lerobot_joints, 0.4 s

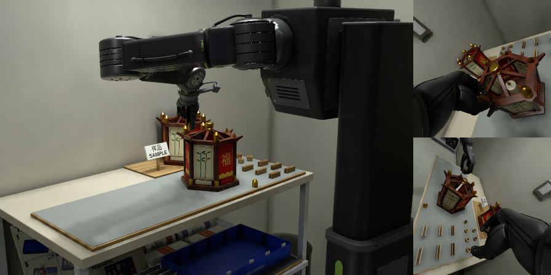R joints 98 66 -104 86 121 -57 -49, 545 -318 285, 0 0 -100, 51 86 0, 22, tips 12 16 104, 12 63 106, 5 36 62, -8 34 55, -18 33 50. L joints 83 41 -97 113 50 -56 54, 511 63 216, 0 0 -100, -86 50 0, 11, tips 13 -31 104, 18 -55 106, 3 -56 106, -8 -34 56, -18 -33 50. Torso joints 818. Base. Camera -704 883 507, 79 -57 -22, -58 -81 0
{"right_j1.pos": 98.4, "right_j2.pos": 65.8, "right_j3.pos": -104.2, "right_j4.pos": 86.3, "right_j5.pos": 121.0, "right_j6.pos": -56.7, "right_j7.pos": -49.0, "right_grip.pos": 27, "right_thumb_x.pos": 12.0, "right_thumb_y.pos": 15.7, "right_thumb_z.pos": 104.3, "right_index_x.pos": 12.4, "right_index_y.pos": 63.4, "right_index_z.pos": 105.6, "right_middle_x.pos": 4.9, "right_middle_y.pos": 36.4, "right_middle_z.pos": 62.1, "right_ring_x.pos": -7.9, "right_ring_y.pos": 34.0, "right_ring_z.pos": 55.2, "right_little_x.pos": -18.1, "right_little_y.pos": 33.0, "right_little_z.pos": 50.4, "left_j1.pos": 82.5, "left_j2.pos": 40.9, "left_j3.pos": -97.0, "left_j4.pos": 112.9, "left_j5.pos": 50.1, "left_j6.pos": -56.2, "left_j7.pos": 54.1, "left_grip.pos": 14, "left_thumb_x.pos": 12.6, "left_thumb_y.pos": -31.4, "left_thumb_z.pos": 104.1, "left_index_x.pos": 18.0, "left_index_y.pos": -55.1, "left_index_z.pos": 105.6, "left_middle_x.pos": 2.9, "left_middle_y.pos": -55.7, "left_middle_z.pos": 106.0, "left_ring_x.pos": -8.4, "left_ring_y.pos": -33.5, "left_ring_z.pos": 55.8, "left_little_x.pos": -17.8, "left_little_y.pos": -32.8, "left_little_z.pos": 50.1, "t1.pos": 818.3, "forward.pos": 0.0, "left.pos": 0.0, "turn_left.pos": 0.0}

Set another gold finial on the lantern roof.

{"right_j1.pos": 98.4, "right_j2.pos": 65.7, "right_j3.pos": -104.2, "right_j4.pos": 86.2, "right_j5.pos": 121.0, "right_j6.pos": -56.7, "right_j7.pos": -49.0, "right_grip.pos": 26, "right_thumb_x.pos": 12.2, "right_thumb_y.pos": 15.3, "right_thumb_z.pos": 104.3, "right_index_x.pos": 12.1, "right_index_y.pos": 62.8, "right_index_z.pos": 105.2, "right_middle_x.pos": 4.8, "right_middle_y.pos": 36.4, "right_middle_z.pos": 61.7, "right_ring_x.pos": -7.9, "right_ring_y.pos": 34.0, "right_ring_z.pos": 55.2, "right_little_x.pos": -18.0, "right_little_y.pos": 33.1, "right_little_z.pos": 50.4, "left_j1.pos": 82.4, "left_j2.pos": 41.2, "left_j3.pos": -97.0, "left_j4.pos": 113.0, "left_j5.pos": 50.0, "left_j6.pos": -56.0, "left_j7.pos": 53.9, "left_grip.pos": 0, "left_thumb_x.pos": 11.6, "left_thumb_y.pos": -34.5, "left_thumb_z.pos": 103.2, "left_index_x.pos": 18.0, "left_index_y.pos": -55.6, "left_index_z.pos": 105.5, "left_middle_x.pos": 3.1, "left_middle_y.pos": -52.8, "left_middle_z.pos": 105.1, "left_ring_x.pos": -8.5, "left_ring_y.pos": -34.1, "left_ring_z.pos": 55.6, "left_little_x.pos": -17.4, "left_little_y.pos": -32.6, "left_little_z.pos": 50.3, "t1.pos": 818.3, "forward.pos": 0.1, "left.pos": 0.0, "turn_left.pos": 0.0}
